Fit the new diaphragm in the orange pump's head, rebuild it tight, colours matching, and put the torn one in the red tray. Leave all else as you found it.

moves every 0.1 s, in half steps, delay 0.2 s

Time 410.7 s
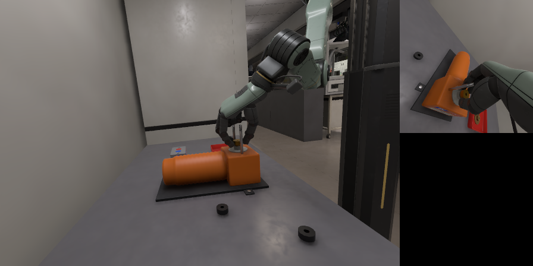C511 R527530380499594534400500498023t520536648i530578649m507578649r487550570e613489430

R505502503497424501500t499503499i500499500
R504500505497430501500t499503499m500499499
R502498504499442502500t500505499m501499500r500498509
R501500503500468500500t501513497i499495499m500494498r500499506
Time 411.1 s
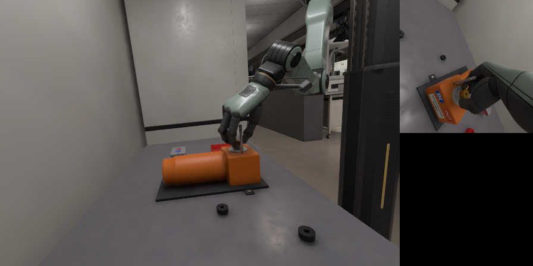C511 R528531381481594528417500445022t520536648i530578649m507577649r487550570e621495443

R500500500498500499500t502520494i499491498m500491497r500500501
R498500496498532499500t501521493i499490497m500490496
R495500497500556500500t501517495i499493498m500493497r500500497
R495500497499568502500i499494498r500501497
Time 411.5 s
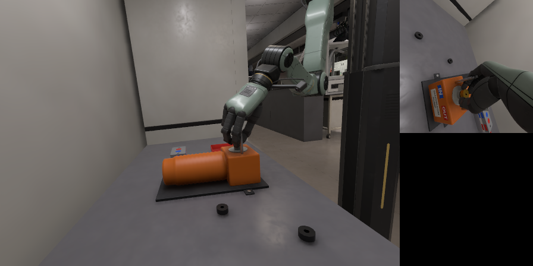C511 R528531381481594528418501443019t520538648i530576649m508576649r487549574e621495444

R495500497499574502500t502519494i499493498m500492497r500501497
R492500497500578500500t502522492i499492497m500490496r500501497
R491500499503580499500r500501497
R493500500503580499500t503523492i498491497m499489496
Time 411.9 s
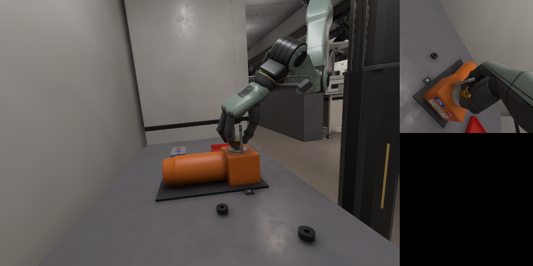C511 R527531380498594533400500494019t519538648i531576649m508576649r487550570e614490432

R493500500500580500500t502522493i498492498m499490496r500501498
R494498501500560500500t501510497i499496499m500495498r499500500
Rt500499500i501500500m501500500r500499501
R501500503501482498500
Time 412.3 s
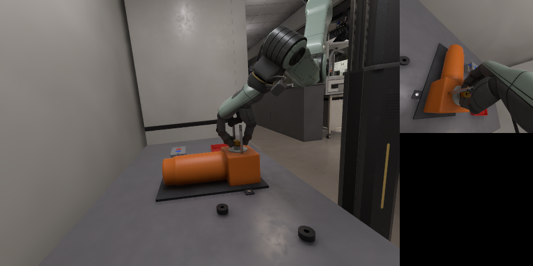C511 R527531380516594529412500548019t519538648i530576649m508576649r486551568e602480418

R504500500501444498500
R507500500500424500500
R506500501500418500500
R506500501500418500500t500502500i499500500
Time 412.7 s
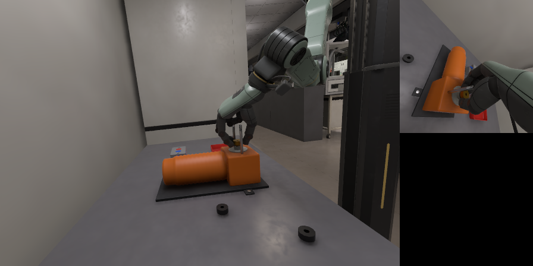C511 R527531380506594534401500517023t520535648i531577649m509577649r487550569e609486425

R506502501497420501500t500503500
R505502503497426501500t500503499
R506500506500430500500t500504499
R504500505500438500500i500501500m499499500r500498511
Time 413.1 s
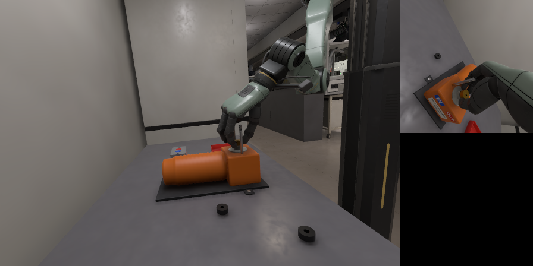C511 R527531380486594531409500458022t520536648i530577649m509577649r487550569e619494440

R501500503498464499500t500512497i499496499m499494498r500499508
R500500500498494499500t501520494i499491498m499490496r500500503
R497502498498528499500t500520494r500500497
R495502497499552502500t500516495i499493498m500493497r500500497
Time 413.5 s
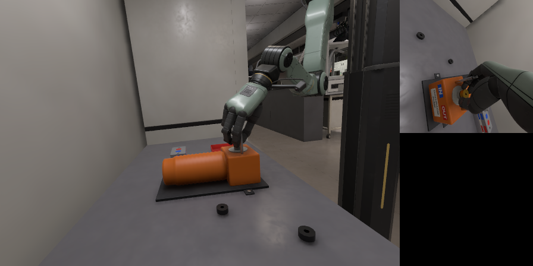C511 R528530381478594526424500435020t521538648i530577649m508577649r487549577e622495446

R495500497499566502500r500500497
R495500497500574500500t501519494i499493498m500492497r500501497
R492500497501578498500t502522493i499491498m499490497r500501497
R493500500503580499500r500501497
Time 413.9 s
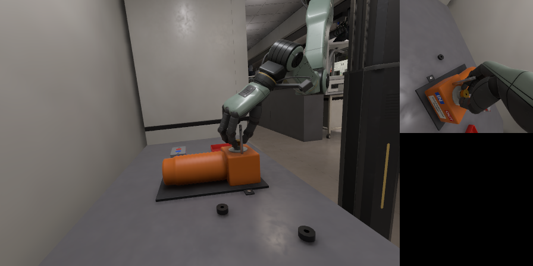C511 R527531380492594532403500476019t520538648i530576649m508577649r487549572e617492436

R493500500502580501500t502523492m499489496r500501497
R492500502500580500500
R493500503501566498500r500501498
R496500502501534498500
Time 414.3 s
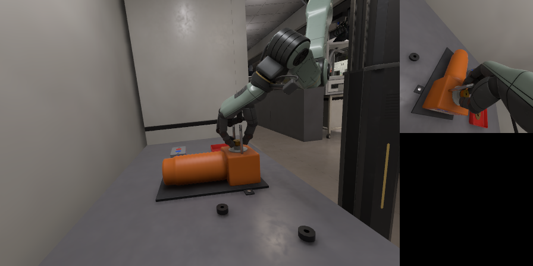C511 R527531380512594531407500537019t519538648i531575649m507576649r487551569e605483421

hold
hold
R501500503
Rt501513497i499495499m500494498
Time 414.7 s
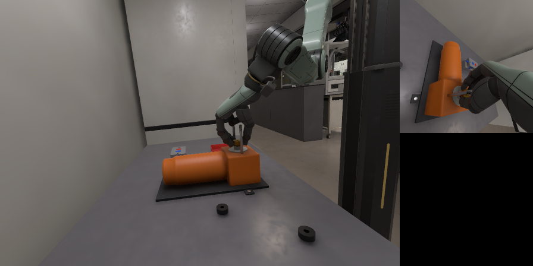C511 R527531380517594529414500551019t520538648i531575649m507576649r487551567e601479417

R499500502500498500500t500501500i500499500m500499500
R502500501500482500500t500499500i500501500m500501500
R504502500500448500500
R506502501500426500500i500501500m500501500
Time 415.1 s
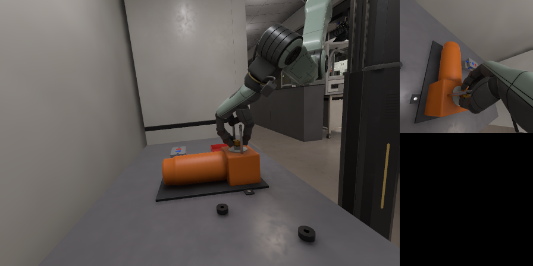C511 R527530380515594530411500546022t520536649i531576650m507577650r487551567e603481418

R508500503500420500500t499501500
R508500503500418500500
R505502503500420500500t499501499
R505502503498422499500
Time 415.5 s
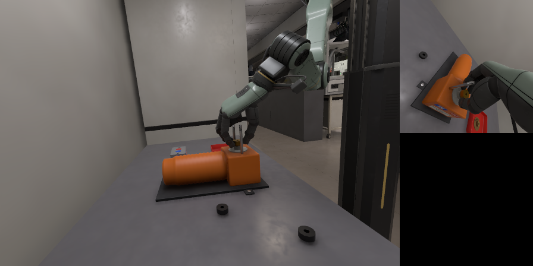C511 R527530380496594534401500489023t520535649i531578650m507578650r487551567e614490432

R504500505498428499500i500499499
R504500505499434502500t500498500i500499500m501499500r500498509
R503500502499458502500t500501500r500497512
R500500500t501511498i499494499m500495498r500498508
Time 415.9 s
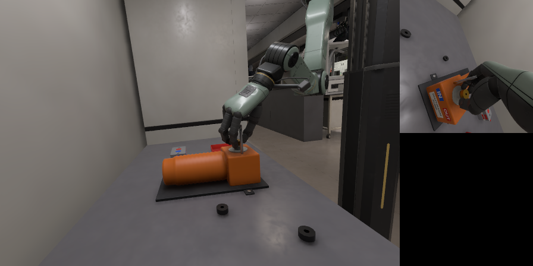C511 R528531381479594528421500439024t519535648i531578649m508578650r487550569e621495445

R498500499498520499500t502520494i498489497m500491496r500501499
R499500497498548499500t502523493i498488497m499490496r500500496
R496500495500564500500t503523493m499489496r500500497
R495500497500572500500t503522493i498488496r500500497
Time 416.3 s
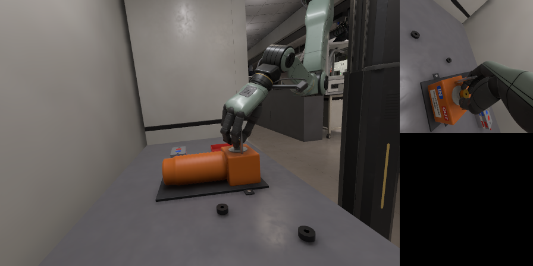C511 R528531381483594529414500448019t519538647i531576650m508576649r487549575e620494443

R495500497500576500500m500490496r500501497
R492500497502580501500r500501497
R493500500502580501500r500501497
R493500500500580500500
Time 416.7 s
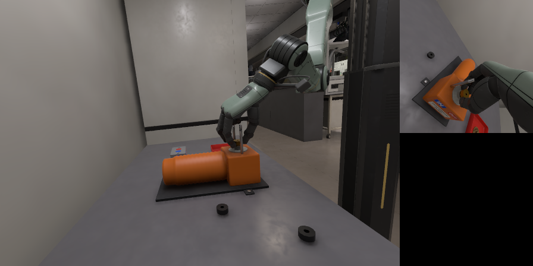C511 R527531380501594533400500504019t519537648i530576649m508575649r487550571e612489429

R494500501501570498500t502515496i499493498m500493498
R497498501501540498500t501503499i500498499m500498499r500500501
R500498500500500500500t500499500i500501500m500501500
R503500499500458500500
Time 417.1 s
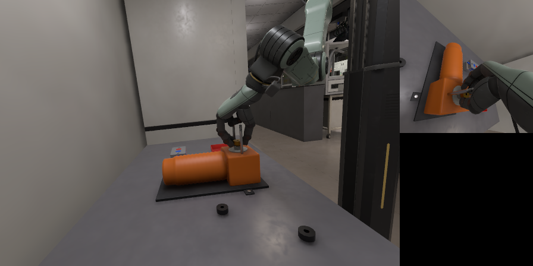C511 R527531380517594529413500549020t518537648i531576649m508576649r487550569e602480417

R507500500500430500500
R508500503500420500500t500501500
R506500501500418500500
R506500501499420502500
